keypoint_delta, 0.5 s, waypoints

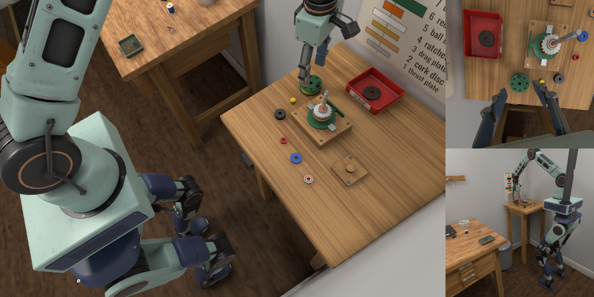R 121 584 513, 0 100 -1, -62 -1 -79, 68. Base. Camera 1479, -17 87 46, 98 19 0

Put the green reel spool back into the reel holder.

R501554498501499502501500502 B500500500
